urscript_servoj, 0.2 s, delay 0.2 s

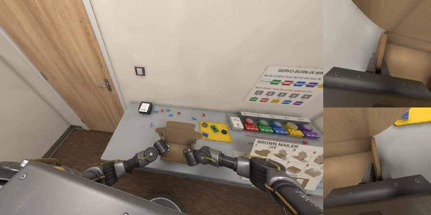R joints 46 17 -99 81 -27 -67 111, 507 -111 833, 56 -11 -82, 11 -97 20, 21. L joints 13 10 -50 84 11 -71 45, 487 105 828, 42 4 -91, 10 -100 0, 9. Torso joints 944. Base. Camera 128 21 1641, 68 18 -71, 26 -97 0
servoj([0.8035, 0.2922, -1.7212, 1.4219, -0.4668, -1.1728, 1.9308]) # right
rq_move(206) # right
servoj([0.2329, 0.1819, -0.8785, 1.4736, 0.2006, -1.2334, 0.7934]) # left
rq_move(234) # left
set_torso([0.944])
set_base([0.000, 0.000, 0.0000])

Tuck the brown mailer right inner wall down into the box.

servoj([0.8035, 0.2775, -1.7567, 1.3748, -0.4249, -1.1438, 1.9207]) # right
rq_move(208) # right
servoj([0.2357, 0.1805, -0.8766, 1.4649, 0.1978, -1.2349, 0.7915]) # left
rq_move(255) # left
set_base([0.000, 0.000, 0.0001])
